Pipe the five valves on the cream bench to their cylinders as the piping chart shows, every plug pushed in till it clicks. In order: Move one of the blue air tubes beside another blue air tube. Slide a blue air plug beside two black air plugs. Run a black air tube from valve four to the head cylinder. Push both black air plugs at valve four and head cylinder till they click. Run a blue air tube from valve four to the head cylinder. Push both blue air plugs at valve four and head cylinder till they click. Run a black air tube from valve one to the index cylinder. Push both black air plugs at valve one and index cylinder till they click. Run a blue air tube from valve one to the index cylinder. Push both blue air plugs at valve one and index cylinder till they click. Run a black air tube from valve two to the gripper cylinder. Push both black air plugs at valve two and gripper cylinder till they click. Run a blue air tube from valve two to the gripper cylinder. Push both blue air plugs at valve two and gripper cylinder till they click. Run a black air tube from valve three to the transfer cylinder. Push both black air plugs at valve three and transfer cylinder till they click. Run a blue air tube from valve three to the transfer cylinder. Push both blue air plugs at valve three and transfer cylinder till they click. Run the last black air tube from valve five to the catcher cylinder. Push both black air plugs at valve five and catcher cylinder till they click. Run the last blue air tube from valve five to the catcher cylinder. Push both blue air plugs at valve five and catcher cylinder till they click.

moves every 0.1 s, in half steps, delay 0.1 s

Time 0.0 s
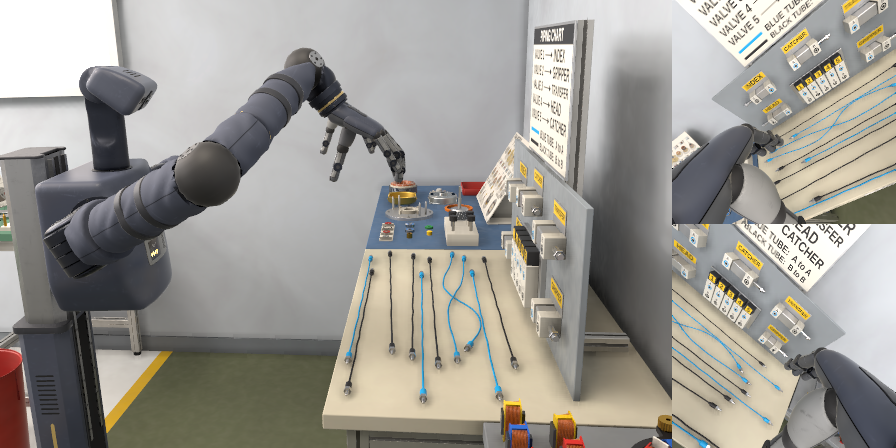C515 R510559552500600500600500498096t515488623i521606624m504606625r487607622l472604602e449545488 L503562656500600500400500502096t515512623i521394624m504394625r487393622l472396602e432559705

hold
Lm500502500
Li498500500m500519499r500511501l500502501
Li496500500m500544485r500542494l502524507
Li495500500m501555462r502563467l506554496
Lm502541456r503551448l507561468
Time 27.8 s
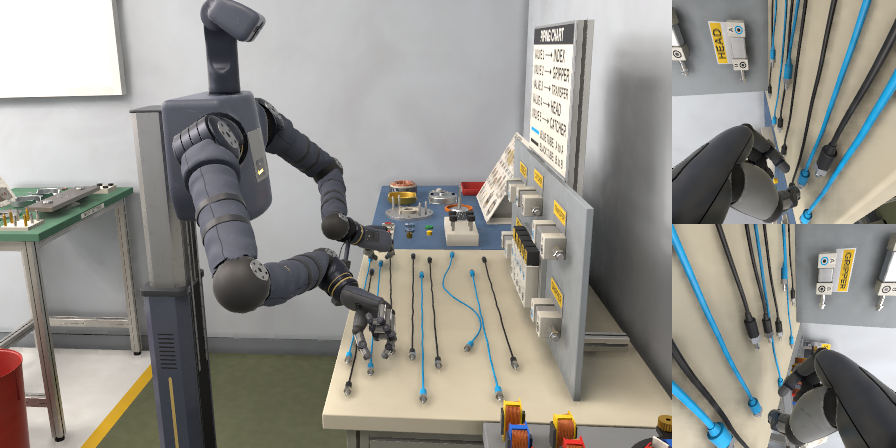C515 R514641540498564423599493491008t516530624i516564625m507543574r490541565l479539559e456595508 L525644697512563576401507509008t516470624i515436625m507458573r490460566l478461559e488591739

R600466505e561492523 L534462464e467558473
R606474504e559496529 L542464458e482558456
R607484505e557498533 L548472452e505546447
R608490503e559496538 L551484447500502500500
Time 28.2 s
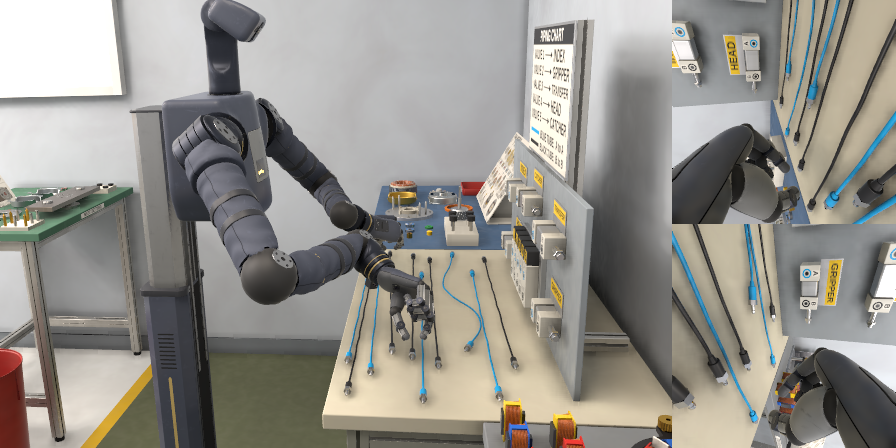C515 R534633541497564423599493490008t515530624i516563625m507543574r490540566l478539560e468593513 L532636689512564576401507510009t515470624i515436625m506457574r490460566l478461559e484601733

R610496504e558496543 L551496447
R609502506501500498500e556496546 L550506449
R605512505 L543516456
R598522504 L536522461
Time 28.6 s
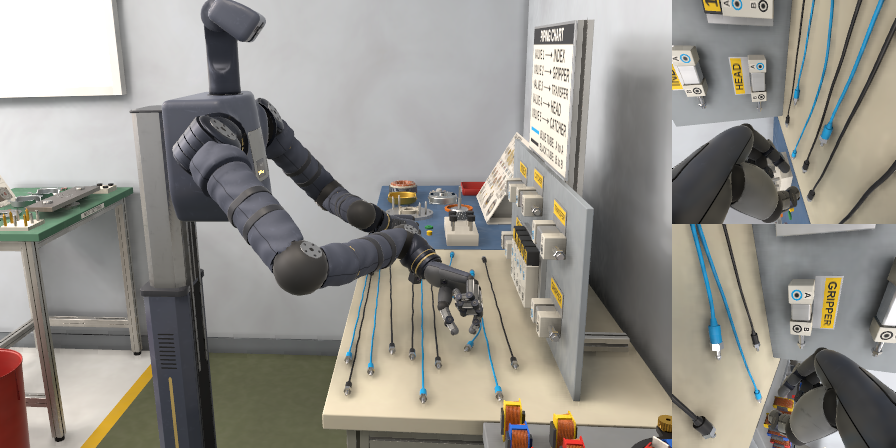C515 R557632542496564423599493490008t515530624i516563625m507543574r490540566l478539560e481592522 L543634678512564576401507510009t515470624i515436625m506457574r490460566l478461559e490606721

R585530503 L528526470
R569536502 L519530481
R546536502 L511528490498502499500
R525536501 L503524495
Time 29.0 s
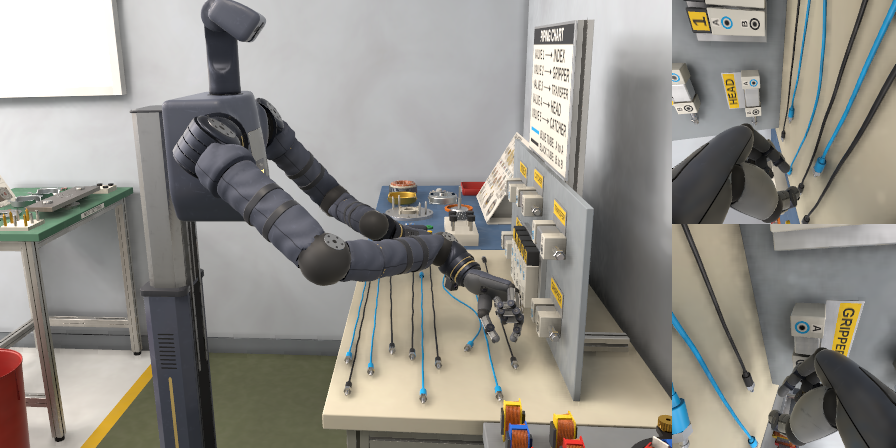C515 R576638542496564424599493489008t515530624i516563625m507543574r490540566l478539560e490593533 L550640672512564576401507510009t515470624i515436625m506457574r490460566l478461559e493608714

R509526501 L501516498
hold
hold
R499502497
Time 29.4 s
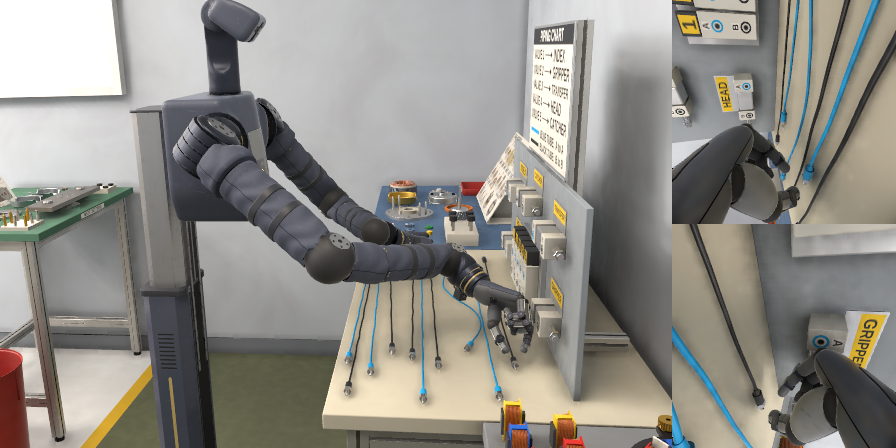C515 R579643543497564424599493490008t515530624i516563625m507543574r490540566l478539560e492594537 L550643671513564576401507511009t515470624i515436625m506457574r490460566l478461559e492609713

hold
R500500500
hold
L500502500
L500512500
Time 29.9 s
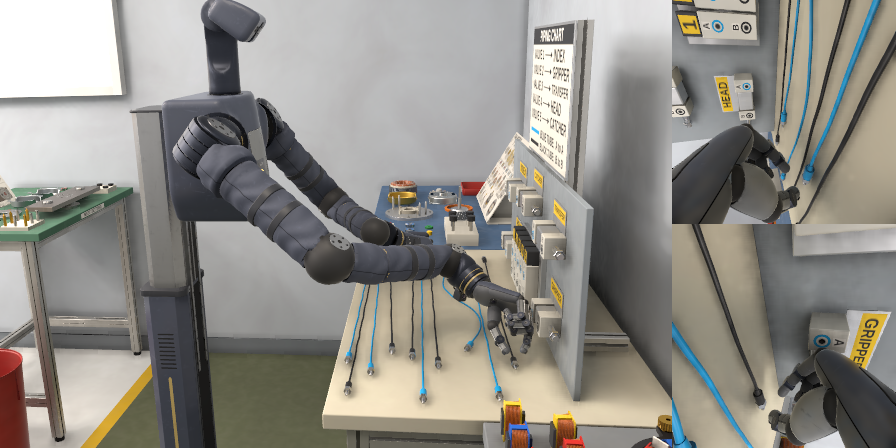C515 R579643542497564424599493490008t515530624i516563625m507543574r490540566l478539560e492594537 L550643671513564576401507511009t515470624i515436625m506457574r490460566l478461559e492609713

L500524500
L500530500
L500530500501500498500
L500524500
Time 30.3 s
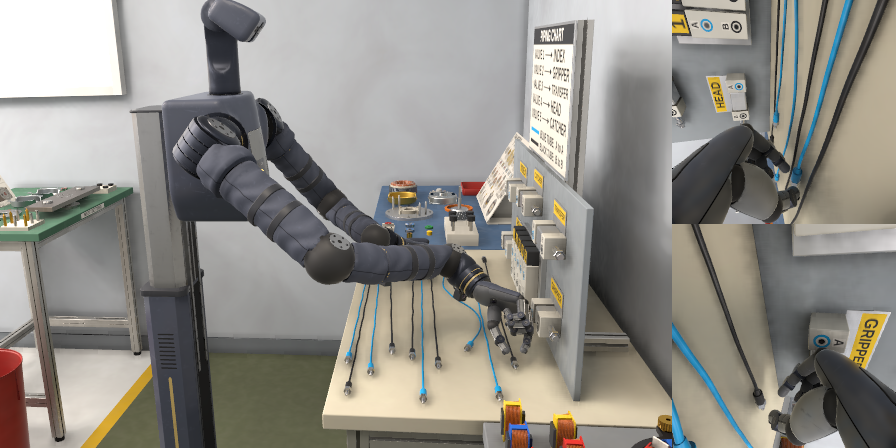C515 R579643542497564424599493490008t515530624i516563625m507543574r490540566l478539560e492594537 L550648671513564576401507511009t515470624i515436625m506457574r490460566l478461559e491610712

L500518500500500500500
Lt504500501
Lt506500501
Lt508500501
Lt509500501
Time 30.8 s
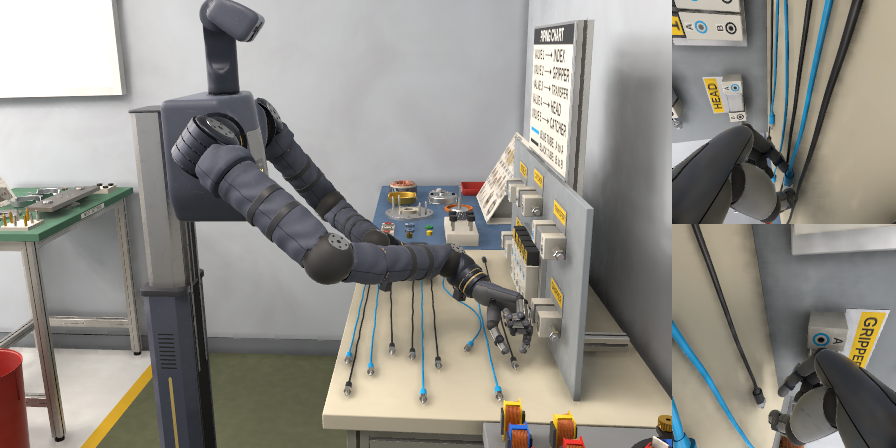C515 R579643542497564424599493490008t515530624i516563625m507543574r490540566l478539560e492594537 L550650670513564576401508511008t510470624i515436625m506457574r490460566l478461559e490611711

Lt507495500i501505500
Lt506495500
R502500501 Lt505494500
Lt504494500i501507500
L499512506t503495500
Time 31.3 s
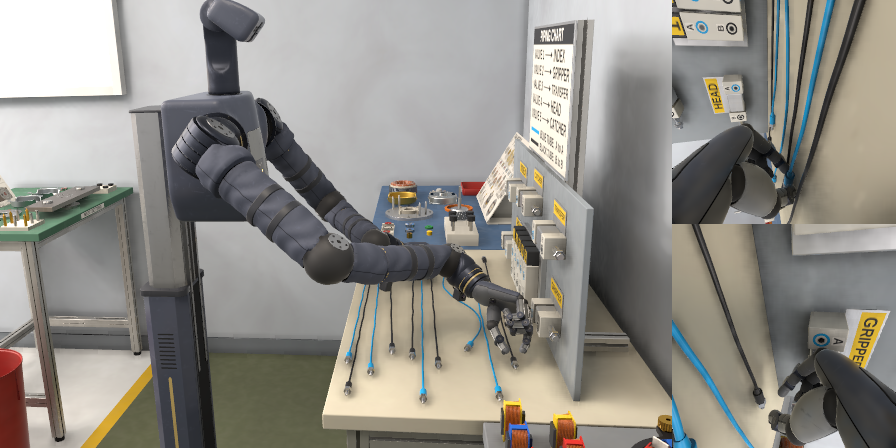C515 R579643542497564424599493490008t515530624i516563625m507543574r490540566l478539560e492594537 L551650670514564576401508511004t512466624i515438626m506457574r490460566l478461559e491611711

Lt503495500i501508499
Lt503498499i501506498
Lt504493497i502512496m500500499r500500499l500500499
Lt504487496i503517494m501500497r500500497l501500497
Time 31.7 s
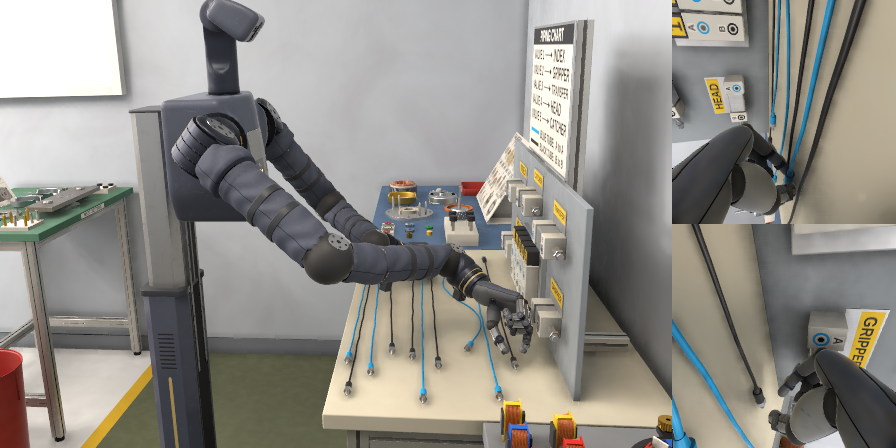C515 R579643542497564424599493490008t515530624i516563625m507543574r490540566l478539560e492594537 L551650670514563576401509511001t512464624i515440627m506457574r490460566l478461559e490611711

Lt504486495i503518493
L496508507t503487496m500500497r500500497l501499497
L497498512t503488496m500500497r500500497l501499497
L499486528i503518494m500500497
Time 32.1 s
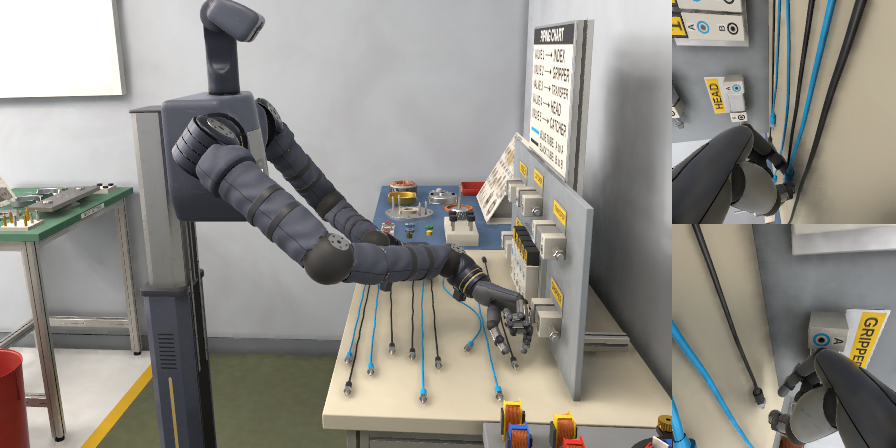C515 R579643542497564424599493490008t515530624i516563625m507543574r490540566l478539560e492594537 L551650671514564576401509511000t513462624i516441626m506457571r490460562l479460556e490611711

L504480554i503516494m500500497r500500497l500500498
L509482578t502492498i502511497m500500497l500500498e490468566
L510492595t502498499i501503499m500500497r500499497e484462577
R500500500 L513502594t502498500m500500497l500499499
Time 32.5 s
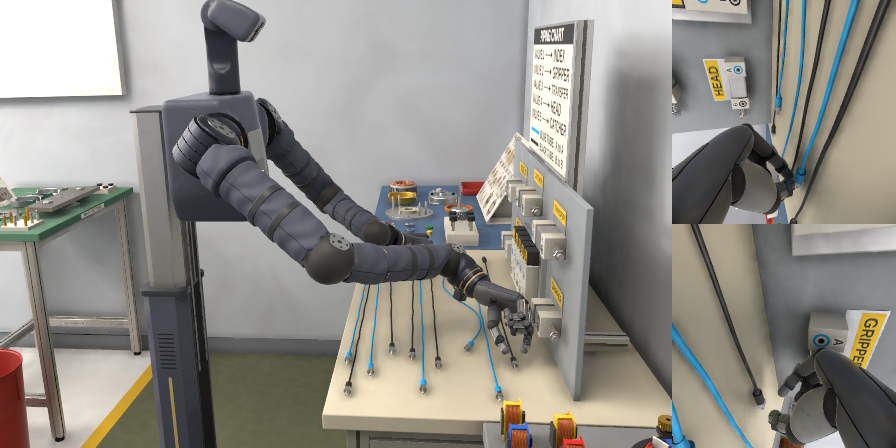C515 R579643542497564424599493490008t515530624i516563625m507543574r490540566l478539560e492594537 L552647684513564576401507511000t514459623i517448624m507456567r490460559l479460553e489607720

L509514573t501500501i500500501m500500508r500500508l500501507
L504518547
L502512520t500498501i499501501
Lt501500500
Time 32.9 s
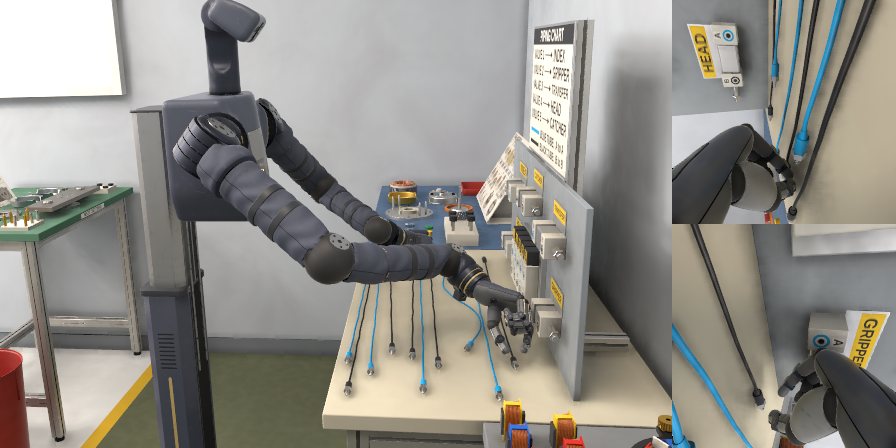C515 R579643542497564424599493490008t515530624i516563625m507543574r490540566l478539560e492594537 L553649697513564576401507511000t515460624i517447625m507457573r490460566l479461559e484602732

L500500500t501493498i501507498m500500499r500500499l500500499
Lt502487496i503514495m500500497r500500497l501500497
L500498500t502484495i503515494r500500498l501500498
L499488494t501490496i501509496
